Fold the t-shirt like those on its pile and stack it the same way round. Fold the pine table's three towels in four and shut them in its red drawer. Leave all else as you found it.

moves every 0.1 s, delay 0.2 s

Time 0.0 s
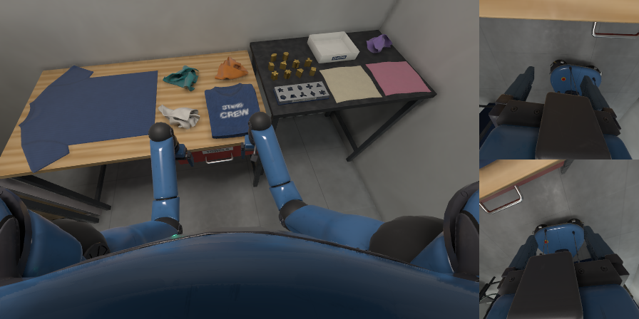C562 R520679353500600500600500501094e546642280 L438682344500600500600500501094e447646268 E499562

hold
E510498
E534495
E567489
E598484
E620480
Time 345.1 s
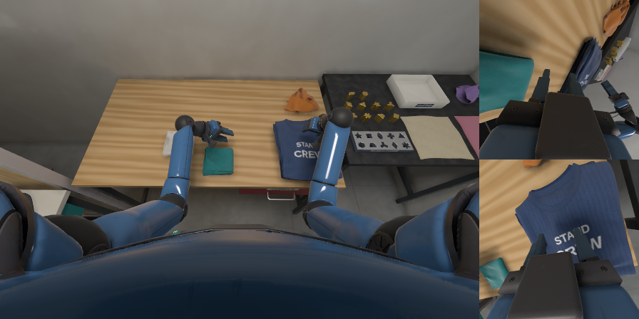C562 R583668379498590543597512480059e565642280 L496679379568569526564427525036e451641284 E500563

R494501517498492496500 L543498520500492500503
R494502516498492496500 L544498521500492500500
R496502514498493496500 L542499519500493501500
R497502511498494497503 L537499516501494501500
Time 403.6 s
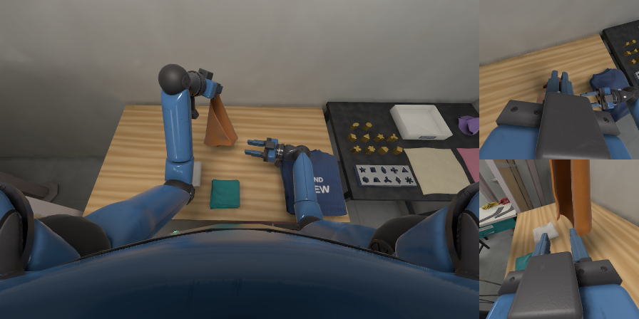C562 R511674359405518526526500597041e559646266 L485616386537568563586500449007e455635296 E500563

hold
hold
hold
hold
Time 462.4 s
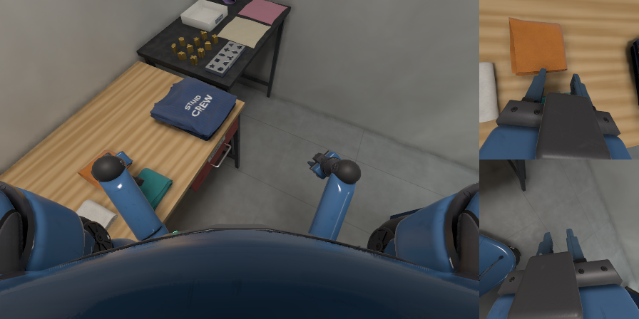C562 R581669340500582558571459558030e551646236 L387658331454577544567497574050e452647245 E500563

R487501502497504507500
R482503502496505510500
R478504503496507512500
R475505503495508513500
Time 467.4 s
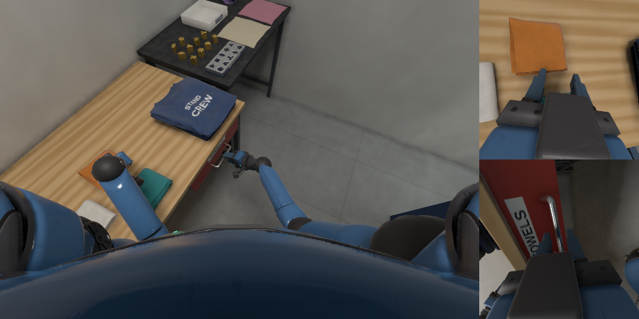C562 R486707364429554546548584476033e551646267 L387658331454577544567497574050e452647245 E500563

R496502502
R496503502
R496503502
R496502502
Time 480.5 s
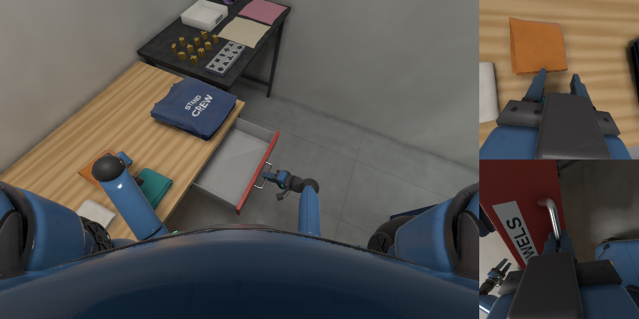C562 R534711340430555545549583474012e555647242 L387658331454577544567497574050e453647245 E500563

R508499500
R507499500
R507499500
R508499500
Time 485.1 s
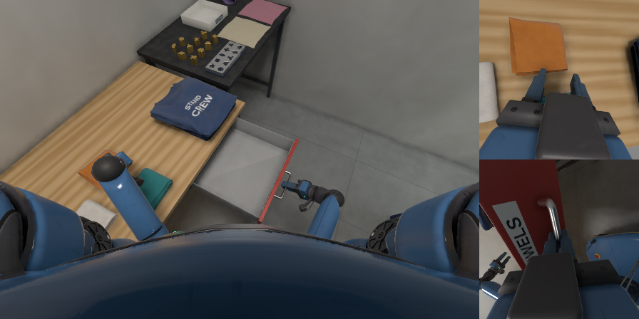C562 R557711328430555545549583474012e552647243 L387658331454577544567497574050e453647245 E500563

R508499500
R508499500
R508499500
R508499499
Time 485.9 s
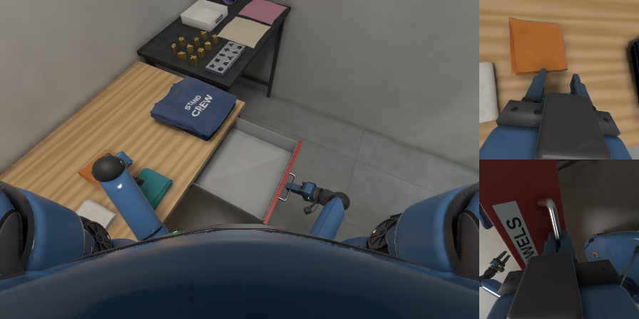C562 R561711325430555545549583474012e553647244 L387658331454577544567497574050e452647245 E500563

R508499500
R508499500
R508499500
R507499500
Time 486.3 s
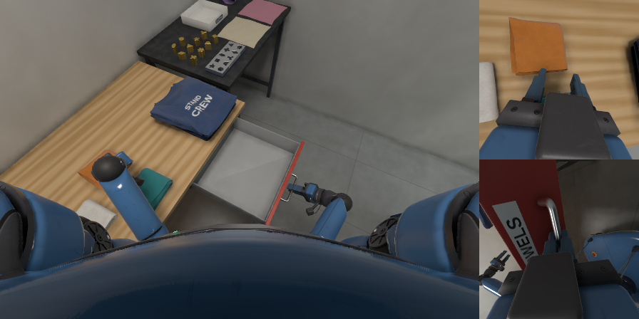C562 R563711324430555546549583474012e553647245 L387658331454577544567497574050e453647245 E500563

hold
hold
R500500500500500500500
hold
hold
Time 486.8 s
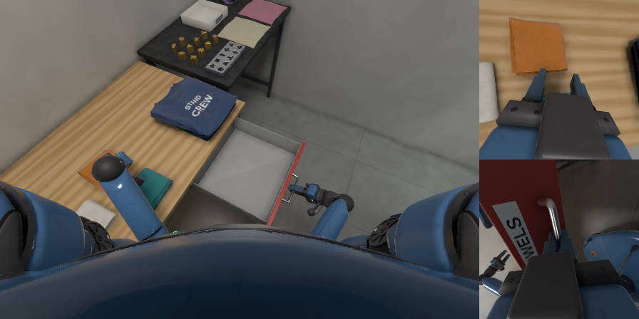C562 R564711324430555546549583474012e553647245 L387658331454577544567497574050e453647245 E500563

hold
R501500500500500500514
R501500500500500500510
hold
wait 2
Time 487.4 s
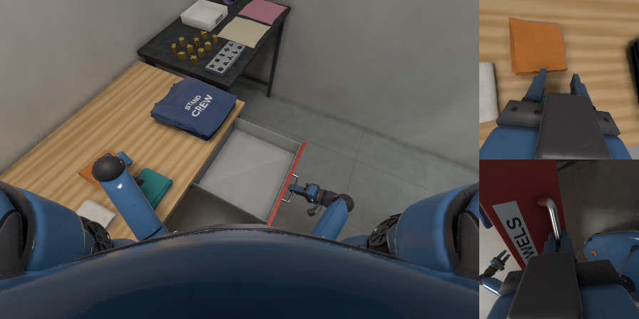C562 R564711324430555546549583474012e553647245 L387658331454577544567497574050e452647245 E500563

hold
R499500500500500500512
hold
hold
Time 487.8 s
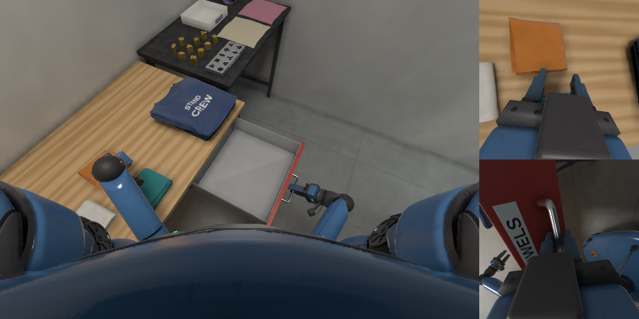C562 R564711324430555546549583474022e553647245 L387658331454577544567497574050e452647245 E500563

hold
hold
R502498500
R504497500500501500500
R506496499
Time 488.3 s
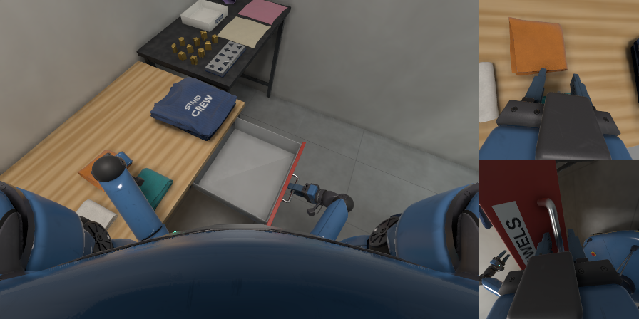C562 R564711324430555546549583474034e553647245 L387658331454577544567497574050e452647245 E500563

R507495496
R510492494
R512490492
R514489491
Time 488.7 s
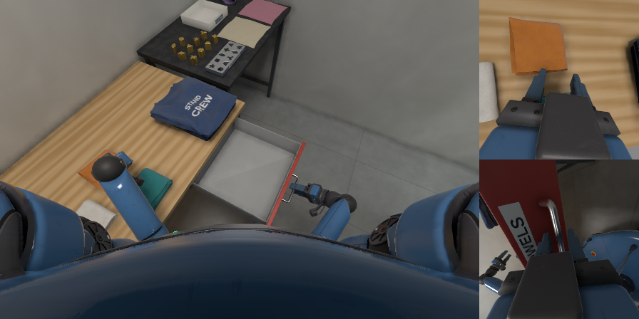C562 R567709323431555546549583474034e553647245 L387658331454577544567497574050e452647245 E500563

R515488490
R514489491
R512491493
R509493494
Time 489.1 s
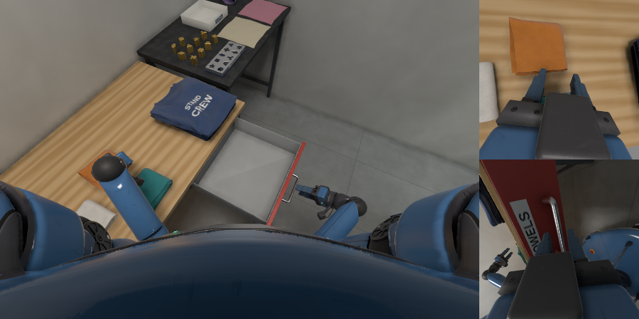C562 R574703318431555546549583474034e553647246 L387658331454577544567497574050e452647245 E500563

R506495496
R503497498
hold
hold
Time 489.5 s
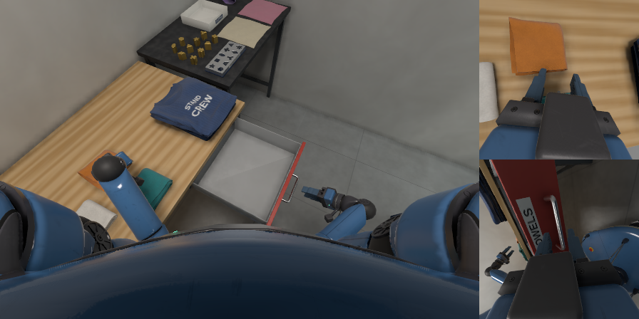C562 R577701316431555546549583474034e553647247 L387658331454577544567497574050e452647245 E500563

hold
R500498500
R500496500e499497500 L500500500e501497498
R500494500e500493500 Le502493497
R500491500e500490500 Le503490496
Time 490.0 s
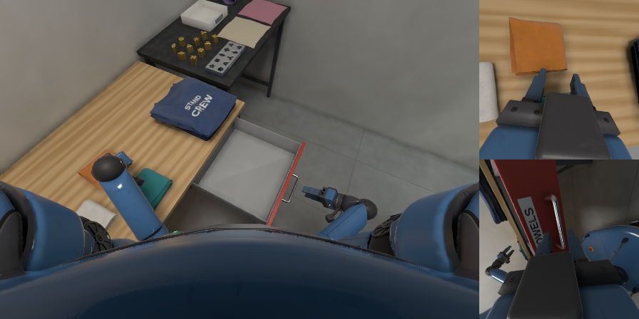C562 R577700316431555546549583474034e553647247 L387658331454577544567497574050e452647244 E500563

R500489500e500488500 L500501500e503488495
R500487500e500486500 Le504486494
R500484500e500484500 Le504483494
R500482500e500482500 Le504482494
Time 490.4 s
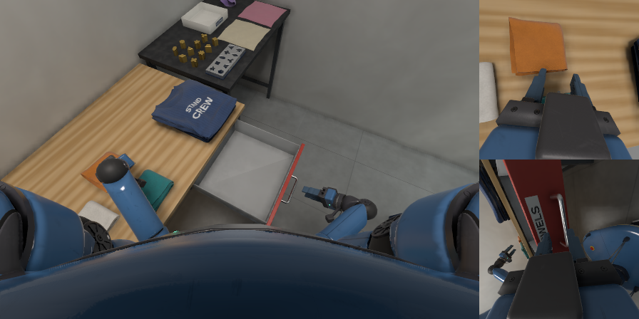C562 R577700316431555546549583474034e553647247 L387664331454577544567497574050e454647243 E500563

R500481500e500481500 Le504480494
R500480500e500480500 Le504479494
R500480500e500480500 Le503479495
R500480500e499480500 Le503480496
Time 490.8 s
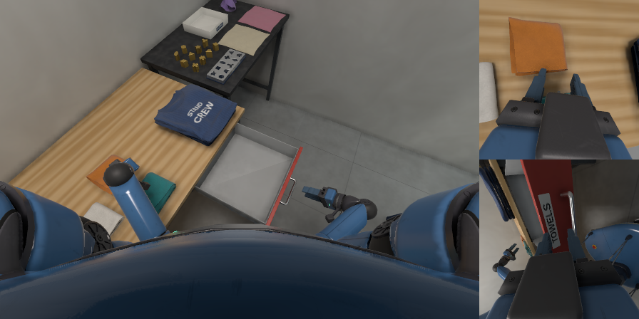C562 R577700316431555546549583474034e553647247 L387672331454577544567497574050e455647240 E500563

R500479500e499480500 Le502480496
R500479500e499480500 Le502480497
R500481500e500480500 Le502480497
R500483500e500480500 Le502480498
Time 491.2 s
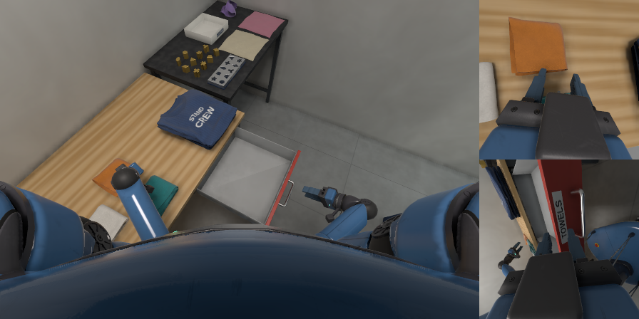C562 R577700316431555546549583474034e553647247 L387681331454577544567497574050e456647239 E500563

R500484500e500483500 Le501482498
R500486500e500486500 L500499500e501486499
R500488500e499488500 Le500488499
R500490500e499491500 Le500491499
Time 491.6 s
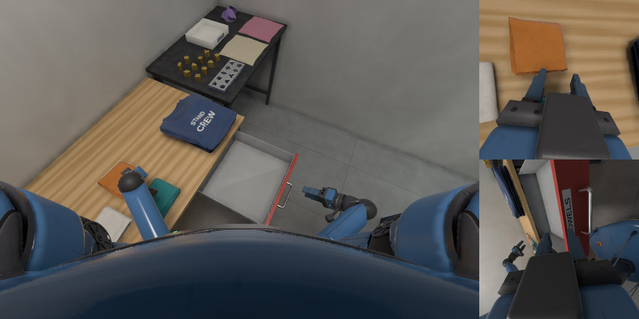C562 R577701316431555546549583474034e553647247 L387689331454577544567497574050e457647238 E500563

R500493500e499494500 L500499499
R500496500e499496500
hold
hold
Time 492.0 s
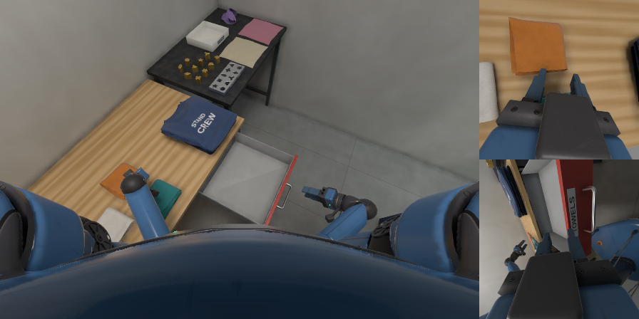C562 R577701316431555546549583474034e553647247 L387692331454577544567497574050e457646238 E500563

hold
L503500500498499499500
L507501499496498497500
L511503498495497495500
L514504496493496493500
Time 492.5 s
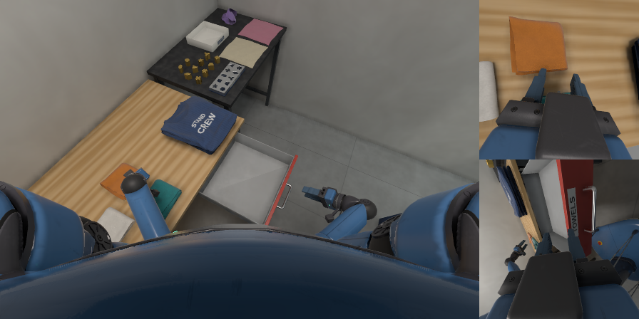C562 R577701316431555546549583474034e553647247 L388692331455579542566498575050e456647238 E500563

L517505496491495491500
L519505496489494490500
L520506495489494490500
L520506495489494490500
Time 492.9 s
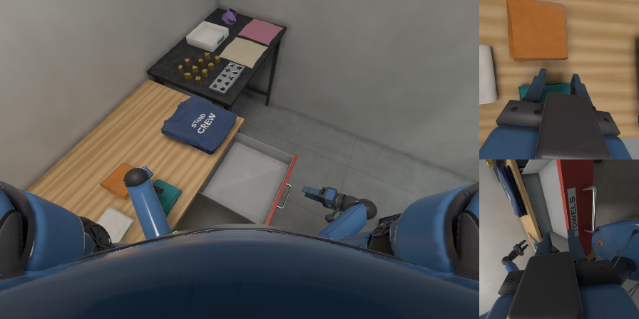C562 R577701316431555546549583474034e553647247 L394694329462588529561500579050e453647242 E500563

L521505495489494489500
L521504495489494489500
L521505495489494490500
L521505495489494490500
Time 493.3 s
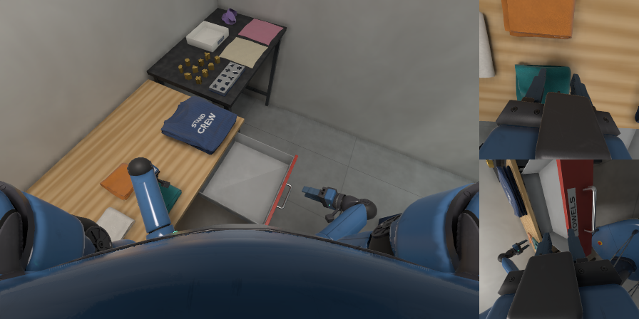C562 R577701316431555546549583474034e553647247 L404696327474596511554505584050e450648248 E500563

L519503496490495491500
L516502497491495492500
L512502497494496493500
L508501498496498496500
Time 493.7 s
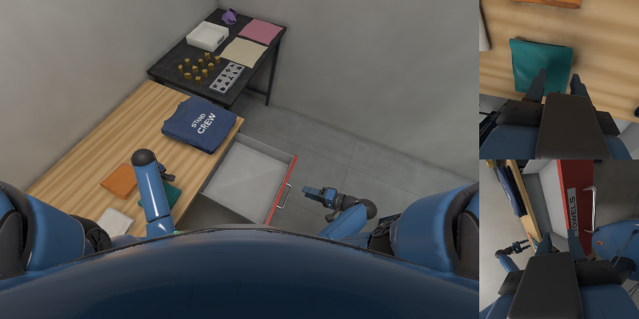C562 R577701316431555546549583474034e553647247 L413699325489599492546512588050e447647255 E500563

L504500498498499498500
hold
L500500500
hold
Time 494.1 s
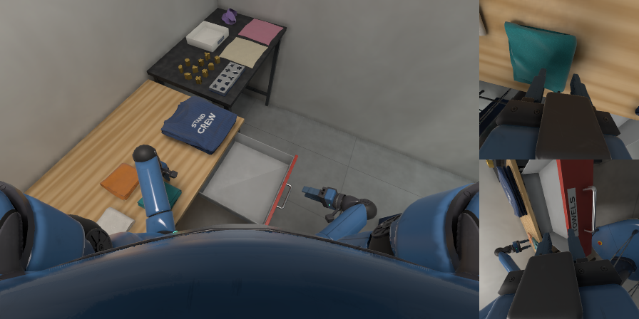C562 R577701316431555546549583474034e553647247 L415699324494599488545514588050e447647256 E500563

hold
L500502500499500500500
L500504500
L500506500
L501509501499500501500
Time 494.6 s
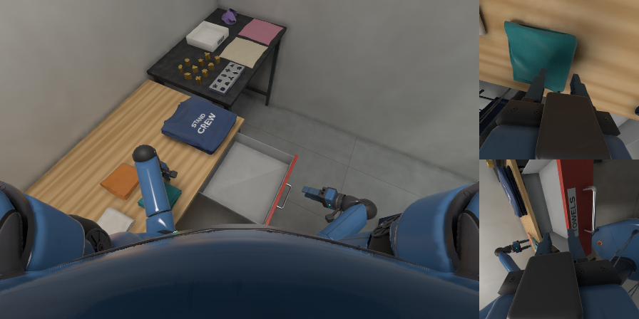C562 R577701316431555546549583474034e553647247 L415700324494599487545514588050e446647257 E500563

L501511501
L501512501499500500500
L501512500498500500500
L501512500498500501500
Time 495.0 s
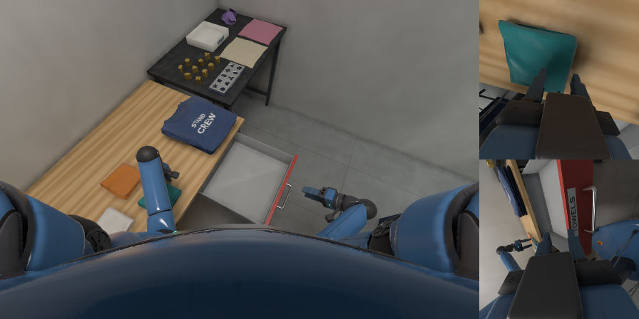C562 R577701316431555546549583474034e553647247 L416704324493599486545516588050e446647258 E500563

L501511501
L501510500499500501500
L500507500
L500505500
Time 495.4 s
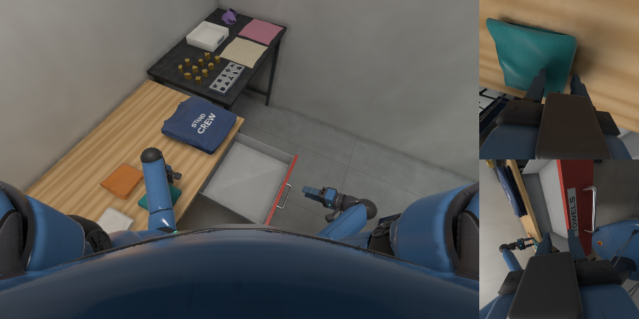C562 R577701316431555546549583474034e553647247 L416710325492598483544519588050e446647259 E500563

hold
hold
L500500500
hold
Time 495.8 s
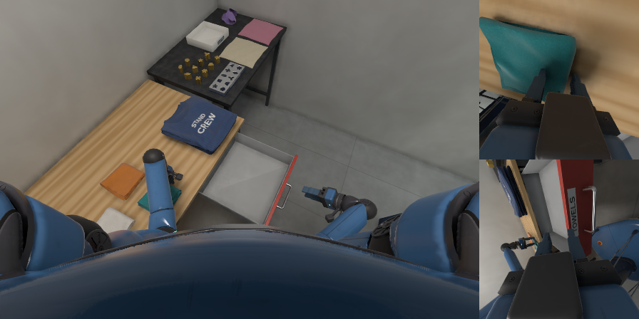C562 R577701316431555546549583474034e553647247 L416711325491598483545519587050e446647259 E500563

hold
L500501500
L500503499
L500503499
L500503499500500500487
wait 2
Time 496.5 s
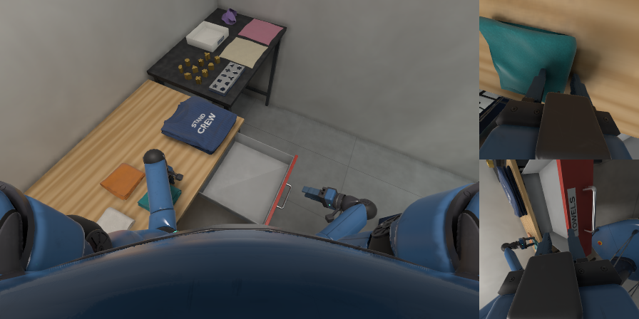C562 R577701316431555546549583474034e553647247 L416712325491598483545519587050e446647259 E500563

hold
hold
L500502501
L500503501
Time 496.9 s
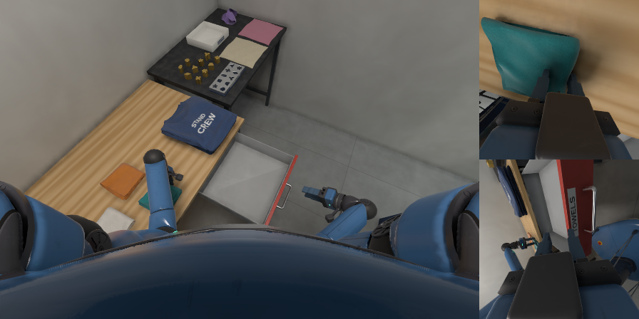C562 R577701316431555546549583474034e553647247 L416712325491598482544520587038e446647259 E500563

hold
L500503500
hold
hold
L500504500
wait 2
L500503501500500499490
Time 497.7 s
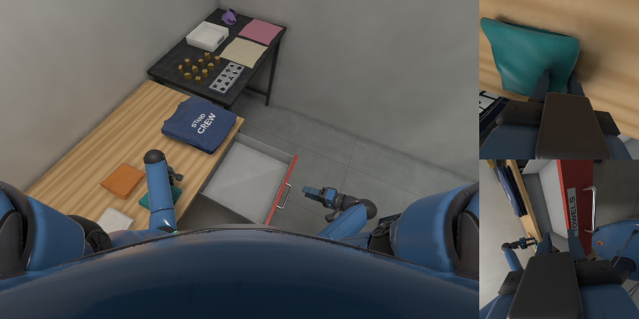C562 R577701316431555546549583474034e553647247 L416712324491598482544520587038e446647260 E500563

L500503501500500499490
L500504500501500499490
hold
L500503501501500500490
hold
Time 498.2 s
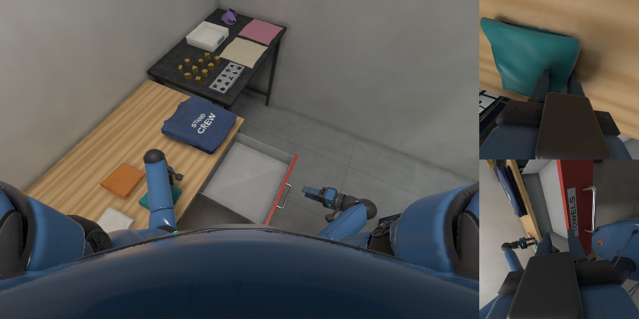C562 R577701316431555546549583474034e553647247 L416712324491598482544520587031e446647260 E500563

hold
L500504501501500499492
L500503501
hold
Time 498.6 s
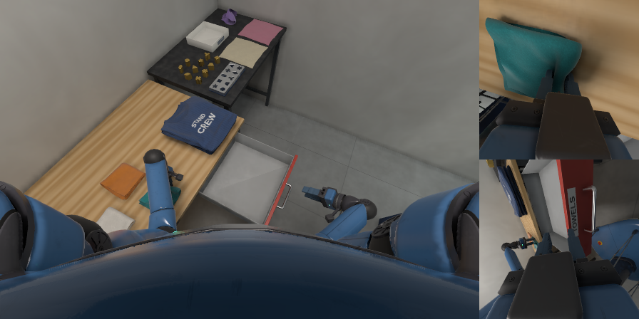C562 R577701316431555546549583474034e553647247 L416712324491598482544520587025e446647260 E500563

L501503501501500499490
L501503501501500499490
L500504501501501500490
L500504501500501500490
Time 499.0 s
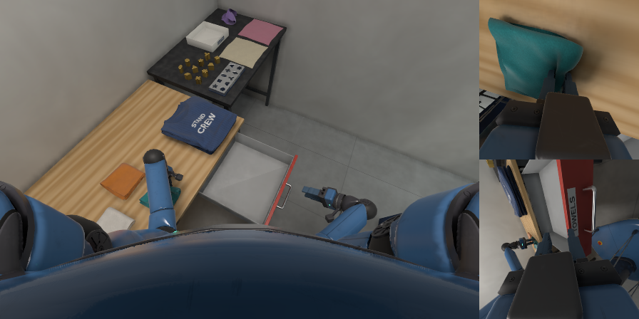C562 R577701316431555546549583474034e553647247 L416712325491598482544520587019e446647260 E500563

L500503501500500499490
L500503501501500499500
hold
L500504501501500500495
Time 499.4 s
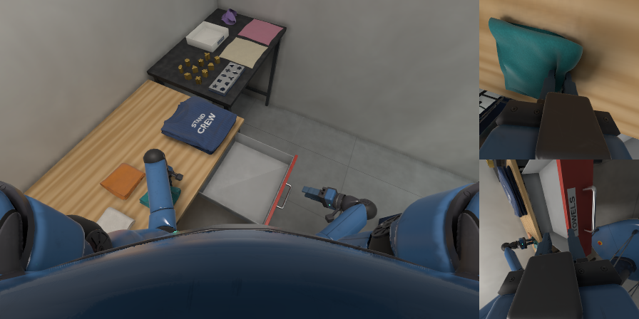C562 R577701316431555546549583474034e553647247 L416712325491598482545520587016e446647260 E500563

L500503501501500500492
L500503500500500500492
hold
L500504501501500499492
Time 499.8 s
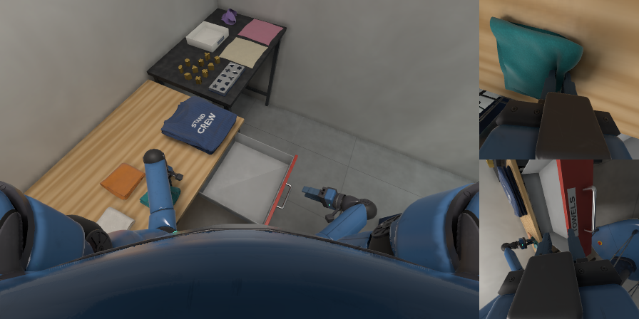C562 R577701316431555546549583474034e553647247 L416712325491598482544520587015e446647260 E500563

L500504501501500499493
L500503501500500500493
L500504501500501500494
L500504501501501499494
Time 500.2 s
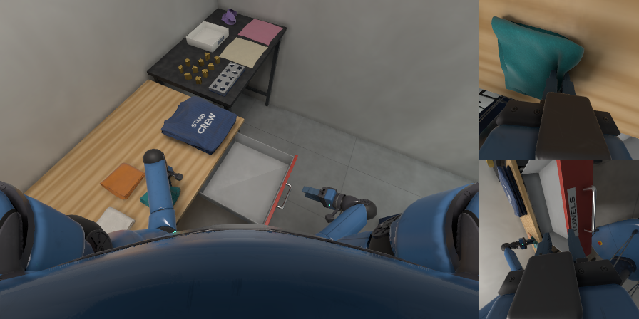C562 R577701316431555546549583474034e553647247 L416712325491598482544520587012e446647260 E500563

L500504501501500499494
hold
hold
hold
hold
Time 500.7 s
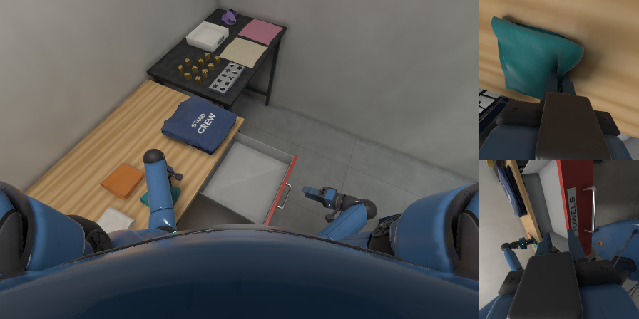C562 R577701316431555546549583474034e553647247 L416712325491598482545520587013e446647260 E500563

hold
L499500500
L499496499503500499500
L498491497504500499500
L498486496504500499500
L498481496505500499500
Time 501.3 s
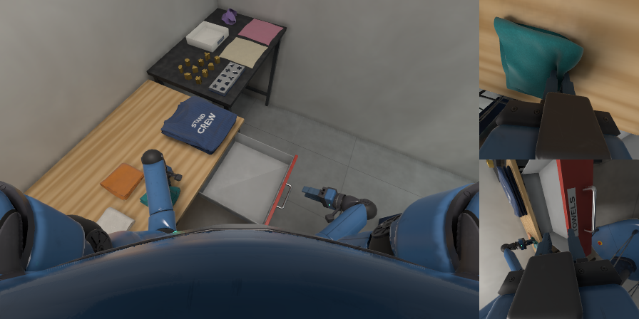C562 R577701316431555546549583474034e553647247 L416708323492599486545516588011e447647257 E500563

L498478495506501499500
L498477496506501498500
L499477497506500498500
L500477499507500499500
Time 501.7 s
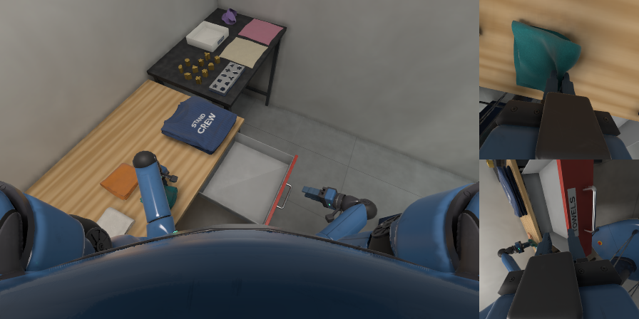C562 R577701316431555546549583474034e553647247 L415700322495600494546508589011e448648252 E500563

L502478500507500499500
L502477500508500499500
L503477500508500499500
L504477499508500498500
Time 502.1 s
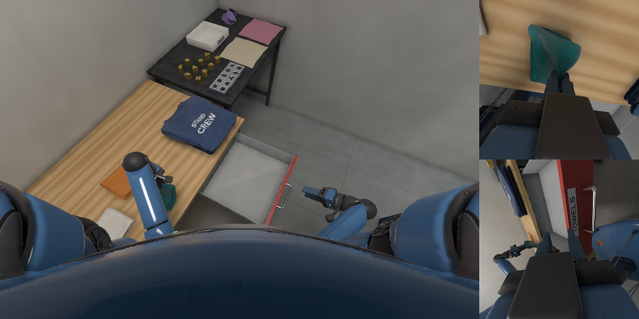C562 R577701316431555546549583474034e553647247 L415688321496600507545495589011e450648247 E500563

L505477499508501498500
L506477499508501499500
L507477499509500499500
L506479498508500499500
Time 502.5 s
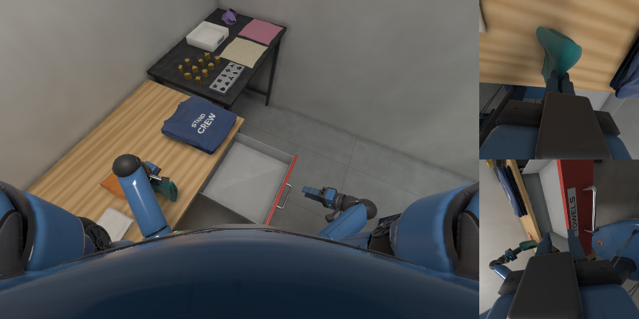C562 R577701316431555546549583474034e553647247 L417679321498598518546485587011e452647243 E500563

L505482498506500499500
L505487499505500499500
L503491500504500499500
L501495500
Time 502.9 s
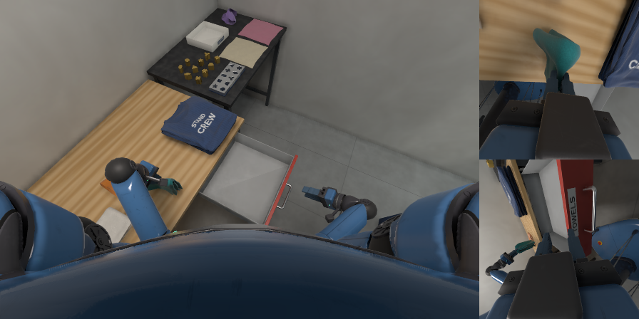C562 R577701316431555546549583474034e553647247 L420671321499596528545475586011e454647239 E500563

hold
hold
hold
hold
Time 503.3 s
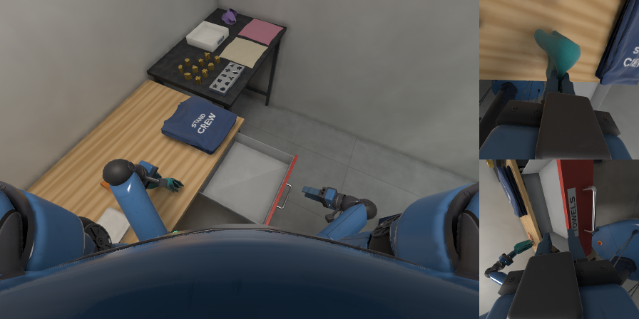C562 R577701316431555546549583474034e553647247 L420670320500596529545474585011e455647239 E500563

hold
hold
hold
hold
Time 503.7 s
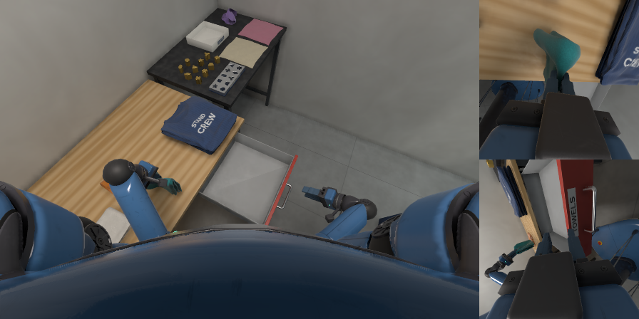C562 R577701316431555546549583474034e553647247 L420670320500596529545474585011e455647239 E500563

hold
hold
hold
hold
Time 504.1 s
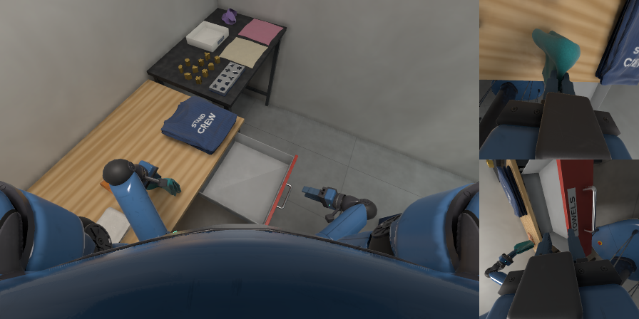C562 R577701316431555546549583474034e553647247 L420670320500596529545474585011e455647239 E500563

hold
hold
hold
hold
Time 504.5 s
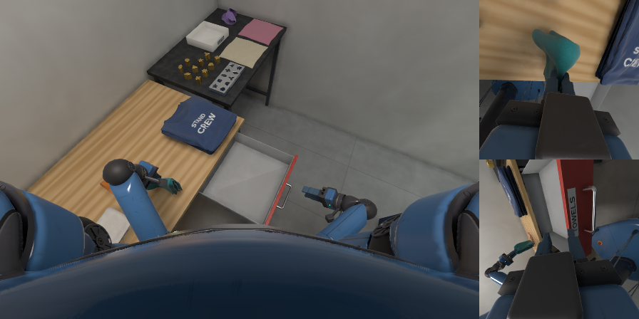C562 R577701316431555546549583474034e553647247 L420670320500596529545474585011e455647239 E500563

hold
hold
hold
hold
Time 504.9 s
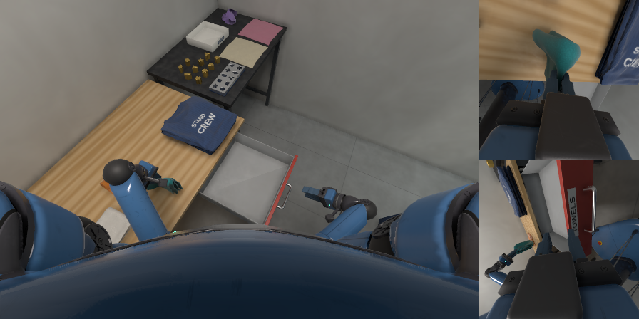C562 R577701316431555546549583474034e553647247 L420670320500596529545474585011e455647239 E500563

hold
hold
hold
hold
